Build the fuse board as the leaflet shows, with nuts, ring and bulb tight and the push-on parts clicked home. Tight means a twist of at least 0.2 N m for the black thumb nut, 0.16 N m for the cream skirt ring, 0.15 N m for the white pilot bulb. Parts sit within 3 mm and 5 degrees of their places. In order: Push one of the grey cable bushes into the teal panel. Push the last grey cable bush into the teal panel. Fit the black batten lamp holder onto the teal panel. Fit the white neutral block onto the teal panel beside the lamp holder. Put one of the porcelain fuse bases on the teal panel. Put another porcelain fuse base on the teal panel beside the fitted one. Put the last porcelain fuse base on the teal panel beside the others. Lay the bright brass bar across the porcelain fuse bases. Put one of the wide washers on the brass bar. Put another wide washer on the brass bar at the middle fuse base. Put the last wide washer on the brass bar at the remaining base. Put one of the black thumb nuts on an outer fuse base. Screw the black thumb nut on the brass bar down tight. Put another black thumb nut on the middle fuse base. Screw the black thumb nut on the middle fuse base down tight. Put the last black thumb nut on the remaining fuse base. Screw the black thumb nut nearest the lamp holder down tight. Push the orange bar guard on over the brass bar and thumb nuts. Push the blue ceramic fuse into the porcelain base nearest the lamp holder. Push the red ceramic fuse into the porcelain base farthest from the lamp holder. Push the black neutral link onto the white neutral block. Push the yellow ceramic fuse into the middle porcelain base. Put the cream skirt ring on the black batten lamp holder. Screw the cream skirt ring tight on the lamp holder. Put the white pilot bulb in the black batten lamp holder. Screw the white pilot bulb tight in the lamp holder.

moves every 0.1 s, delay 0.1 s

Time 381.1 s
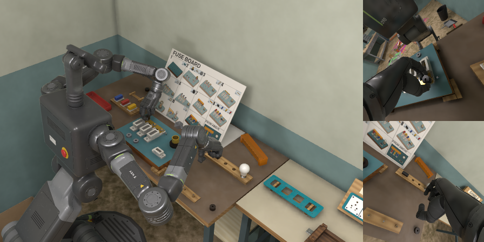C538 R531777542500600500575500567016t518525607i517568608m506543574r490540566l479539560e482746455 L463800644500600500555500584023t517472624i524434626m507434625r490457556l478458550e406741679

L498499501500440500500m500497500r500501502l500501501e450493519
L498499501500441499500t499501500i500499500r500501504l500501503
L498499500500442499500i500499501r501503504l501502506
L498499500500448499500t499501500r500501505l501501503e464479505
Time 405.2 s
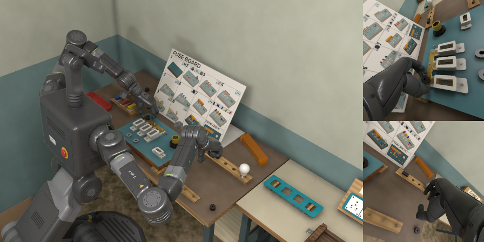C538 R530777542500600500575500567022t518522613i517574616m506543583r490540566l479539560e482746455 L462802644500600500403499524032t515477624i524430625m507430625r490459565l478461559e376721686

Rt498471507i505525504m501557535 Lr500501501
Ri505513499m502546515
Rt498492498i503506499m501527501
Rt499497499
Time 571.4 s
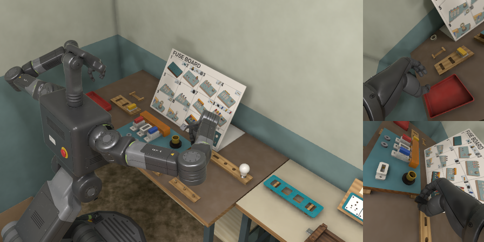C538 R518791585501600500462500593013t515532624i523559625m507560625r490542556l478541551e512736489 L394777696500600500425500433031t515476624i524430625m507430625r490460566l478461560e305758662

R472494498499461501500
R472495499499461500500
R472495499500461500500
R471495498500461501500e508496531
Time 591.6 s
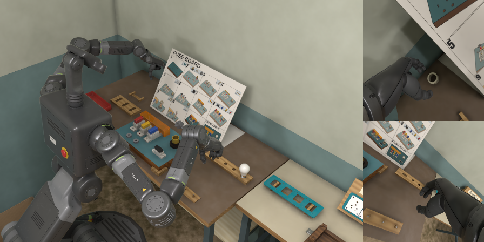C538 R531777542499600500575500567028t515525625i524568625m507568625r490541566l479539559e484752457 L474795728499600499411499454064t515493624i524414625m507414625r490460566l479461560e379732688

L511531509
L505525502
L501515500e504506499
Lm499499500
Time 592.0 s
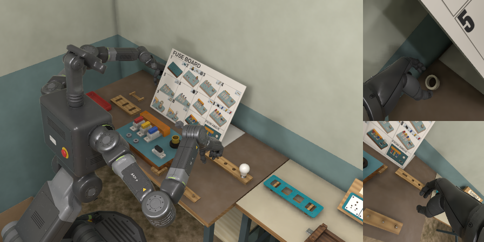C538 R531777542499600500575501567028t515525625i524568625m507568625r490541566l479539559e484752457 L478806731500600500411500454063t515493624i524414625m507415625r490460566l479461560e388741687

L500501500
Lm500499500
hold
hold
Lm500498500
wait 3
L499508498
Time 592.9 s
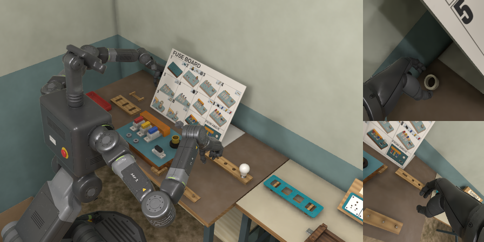C538 R531777542499600500575501567028t515525625i524568625m507568625r490541566l479539559e484752457 L478807731500600500411500454064t515493624i524414625m506414625r490460566l479461560e388741687

L498516496m500498500
L498520497499500501500
L498516499t500497500i500502500m500503500
L499510499500501500500t500495500i500505500m500505500
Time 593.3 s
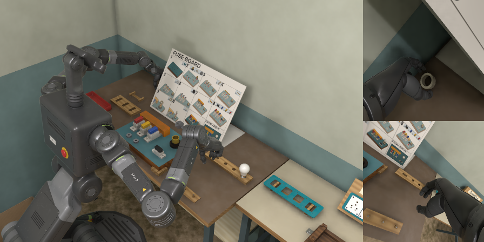C538 R531777542499600500575501567028t515525625i524568625m507568625r490541566l479539559e484752457 L478813730500600500411500454065t515493624i524414625m506413625r490460566l479461560e388744687

Lt500495500m500505500
Lt500495500i500505500m500505500
L499498500500499500500t500496500i500505500m500505500
Lt500496500i500505500m500505500
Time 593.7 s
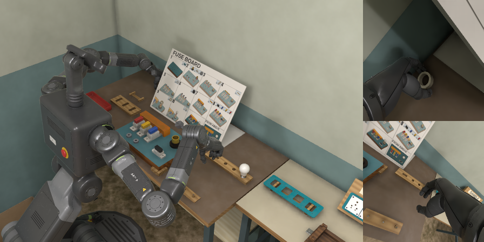C538 R531777542499600500575501567028t515525625i524568625m507568625r490541566l479539559e484752457 L478815730500600500411500455054t515488624i524419625m506418625r490460566l479461560e389745687

L499499500t500496500i500505500m500505500
Lt500496500i500505500m500505500
Lt500496500i500505500m500505500
Lt500501500i500501500m500502500
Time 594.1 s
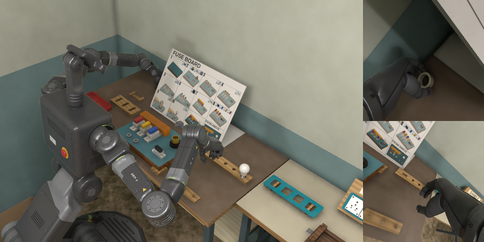C538 R531777542499600500575501567028t515525625i524568625m507568625r490541566l479539559e484752457 L478815730499600500411499454044t515484624i524425626m506425625r490460566l479461560e389745687

Lt500494499i500503499m500502499r500500499l500500499
Lt501486498i499505499m500505498r500500497l500500498
Lt501481497i499508499m500507498l501500497
Li499508499r500500497
L498492499t501482496i499510498m500509497r500500497l501499497
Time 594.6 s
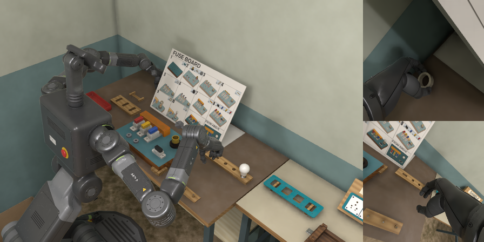C538 R531777542499600500575501567028t515525625i524568625m507568625r490541566l479539559e484752457 L478815730499600500411499454041t515482624i524427625m506426625r490460564l479461558e389745687

L498482499r500500497
L495471497t501483497m500510498r500500497l500500498e491481502
L490465492m500509498r500500497l500500498e484476503
L481464484e473472504
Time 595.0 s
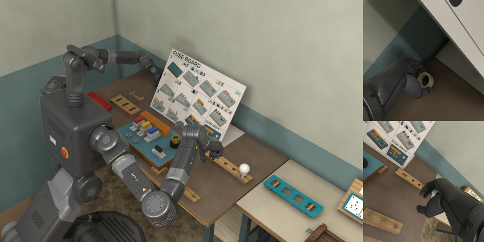C538 R531777543499600500575501567028t515525625i524568625m507568625r490541566l479539559e484752457 L477809730499600500411499454040t515482624i524427625m506426625r490460560l479460554e387741687

L472468476r500499498l500499498e462471503
L465474469e454476502
Re500500499 L461481465e451481499
L459484464t501482496r499499499l500499499e452486497
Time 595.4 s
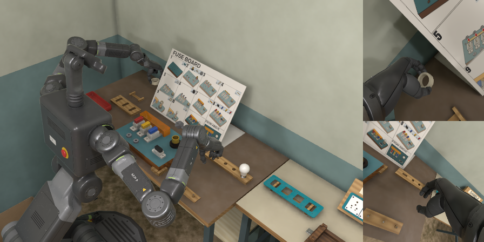C538 R531777542499600500575501567028t515525625i524568625m507568625r490541566l479539559e484752457 L467797721500600500411500454040t515482624i524427625m506426625r491459558l479460552e372730688

L458487462e449497496
L459487463e451506495
L462488466r500499499
L469490473
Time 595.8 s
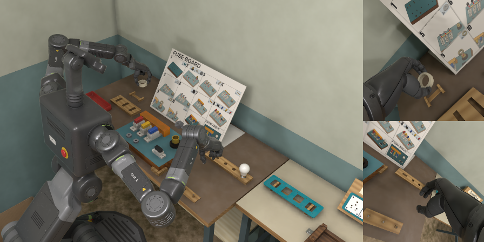C538 R531777542499600500575500567028t515525625i524568625m507568625r490541566l479539559e484752457 L450791706500600500411500454040t515482624i524427625m506426625r490459557l478459551e351728687

L478493480
L487496489
L495498496
hold
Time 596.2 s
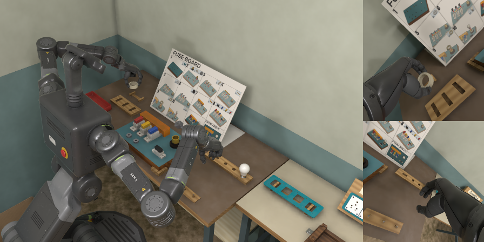C538 R531777542499600500575500567028t515525625i524568625m507568625r490541566l479539559e484752457 L440788697500600500411500454040t515482624i524427625m506426625r490458556l478459551e340730685

hold
hold
B500499500
B499493496
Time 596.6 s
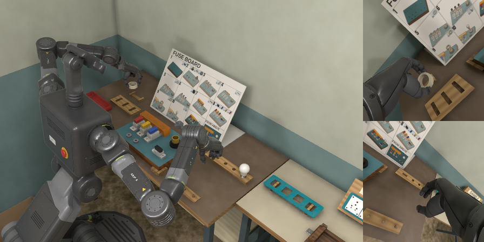C538 R531777542499600500575500567028t515525625i524568625m507568625r490541566l479539559e484752457 L440788697500600500411500454040t515482624i524427625m506426625r490458556l478459551e340730685

B497483489
B495470482
R503501495501500500500 B494459476
B492450471
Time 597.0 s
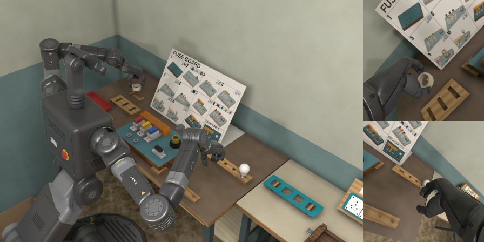C538 R533776533500600499576501564028t515525625i524568625m507568625r490541566l479539559e485752448 L447788691500600499410500457040t515482624i524427625m506426625r490458556l478459551e348730680

B491445468
B490442466
B490442465
B490444466
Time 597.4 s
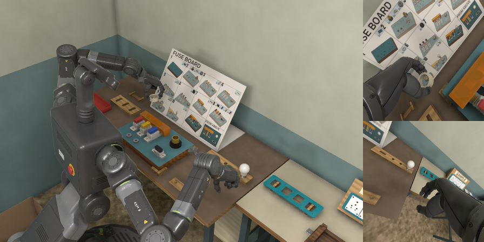C538 R543777503500600500582500558028t515525625i524568625m507568625r490541566l479539559e486752420 L470788667500600500407500464040t515482624i524427625m506426625r490458556l478459551e372730664

B491450470
B493458475
B495467481
R498498504 B497479488
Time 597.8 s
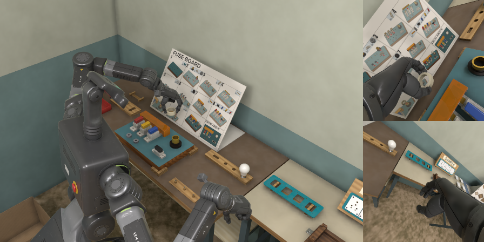C538 R549777465500600501587500549028t515525625i524568625m507568625r490541566l479539559e484752392 L494787636499600500403499474040t515482624i524427625m506426625r490458556l478459551e393730646

hold
hold
hold
hold
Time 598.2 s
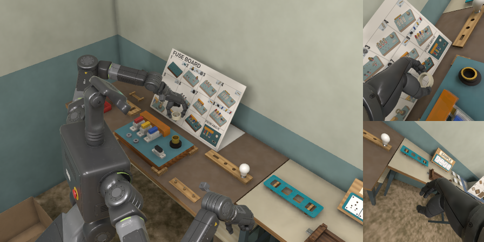C538 R549777458500600501588500547028t515525625i524568625m507568625r490541566l479539559e484752386 L498788630500600500403500476040t515482624i524427625m506426625r490458556l478459551e398730642

hold
hold
hold
hold
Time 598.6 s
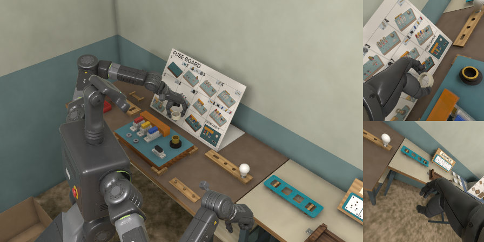C538 R550777458500600500588500547028t515525625i524568625m507568625r490541566l479539559e484752386 L498788630500600500403500476040t515482624i524427625m506426625r490458556l478459551e398730642

hold
L499499495500493500500
L499498488500486500500
L500496479500477500500
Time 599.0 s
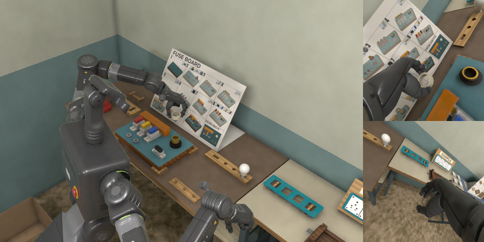C538 R549777458500600500588500547028t515525625i524568625m507568625r490541566l479539559e484752386 L498788630499600500404499473040t515482624i524427625m506426625r490458556l478459551e398730642

L500495474500469500500
L500495470500464500500e540479494
L499495469500461500500e550475489
L499495468500460500500
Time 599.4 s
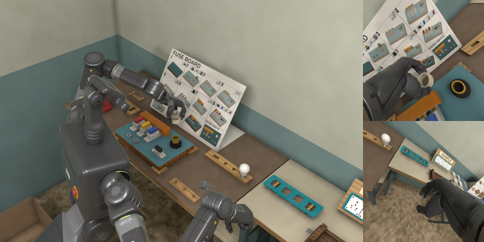C538 R549777458500600500588500547028t515525625i524568625m507568625r490541566l479539559e484752386 L498786619500600499422500438040t515482624i524427625m506426625r490458556l478459551e409725641

L499496468500460501500
L499499469500462501500
L499501472500466501500e551488476
L498508480500474501500
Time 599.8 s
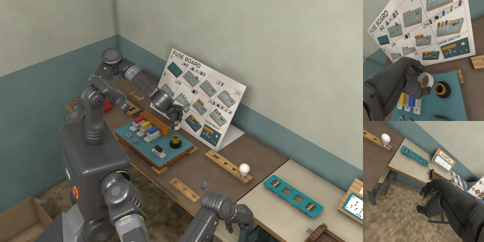C538 R550777458500600500588500547028t515525625i524568625m507568625r490541566l479539559e484752386 L497785606501600500467500406040t515482624i524427625m506426625r490458556l478459551e431717633

L499512488500483501500
L498516494
L499516498
L499510500499500500500
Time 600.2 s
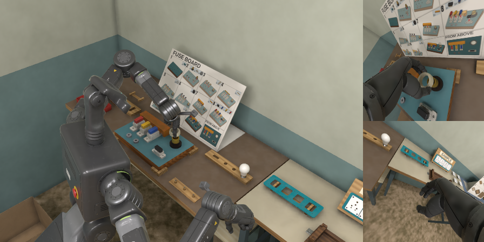C538 R550777458500600500588500547028t515525625i524568625m507568625r490541566l479539559e484752386 L497789600500600500493500400040t515482624i524427625m506426625r490458556l478459551e443717628

hold
hold
hold
L499500501
hold
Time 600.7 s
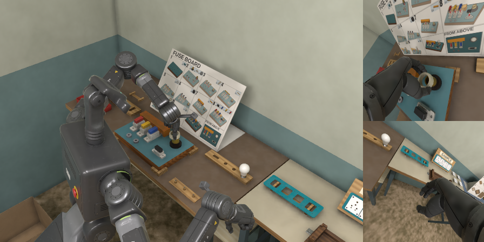C538 R550777458500600500588500547028t515525625i524568625m507568625r490541566l479539559e484752386 L497792600500600500493500400040t515482624i524427625m506426625r490458556l478459551e444718628

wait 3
L500500501
L502501501
L502503502
L502504502
L501505502
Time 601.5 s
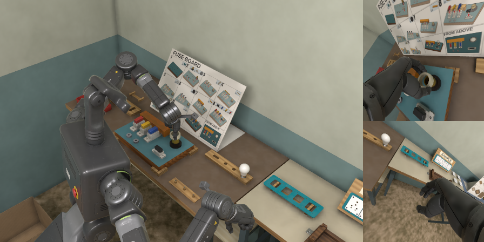C538 R550777458500600500588500547028t515525625i524568625m507568625r490541566l479539559e484752386 L498793600500600500493500400040t515482624i524427625m506426625r490458556l478459551e444719628

L500505501
L499505500
L499505500
L500505500
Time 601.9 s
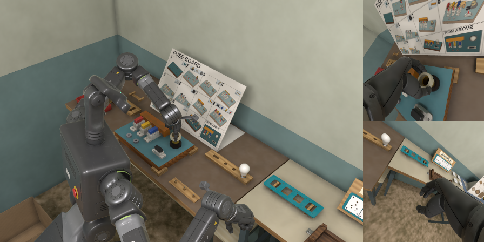C538 R550777458500600500588500547028t515525625i524568625m507568625r490541566l479539559e484752386 L498795600500600500493500400040t515482624i524427625m506426625r490458556l478459551e445720628

L500505501
L499505501
L499506501
L499504501
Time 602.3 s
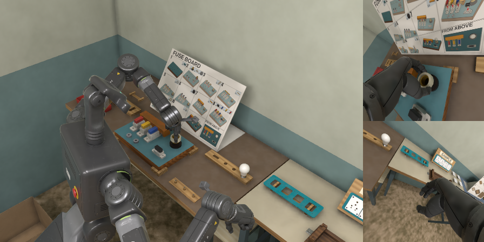C538 R550777458500600500588500547028t515525625i524568625m507568625r490541566l479539559e484752386 L498797600500600500493500400040t515482624i524427625m506426625r490458556l478459551e445722628

hold
hold
hold
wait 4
L500500500500516500500
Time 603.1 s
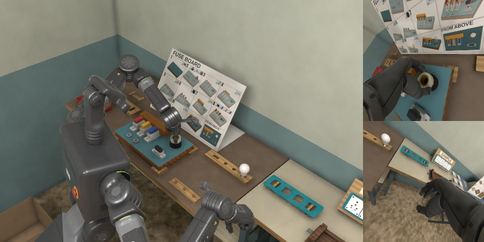C538 R550777458500600500588500547028t515525625i524568625m507568625r490541566l479539559e484752386 L498798600500600500493500400040t515482624i524428625m506427625r490458556l478459551e446722628

L500500500501533500500
L500500500500547499500e464499517
L500501500500553499500
L499501500500557500500e446507521
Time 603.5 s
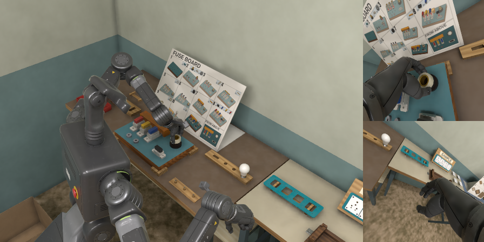C538 R550777458500600500588500547028t515525625i524568625m507568625r490541566l479539559e484752386 L498798600500600500447500415040t515482624i524428625m506427625r490458556l478459551e438722632

L499501500500558500500i499507499r500499499
L500501501500554500500e450507513
L499501501499549499500e463501505
L500501501499543500500
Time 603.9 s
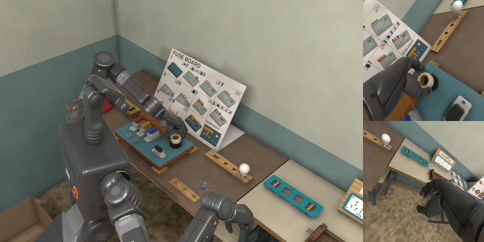C538 R549777458500600500588500547028t515525625i524568625m507568625r490541566l479539559e484752386 L498799600499600501403499476040t516482624i524428625m506427625r490457556l478459551e417725640

L500501501499537500500e485494500
L500501501499532499500
L501501501500530499500e496507502
L501501502500531500500e499521505
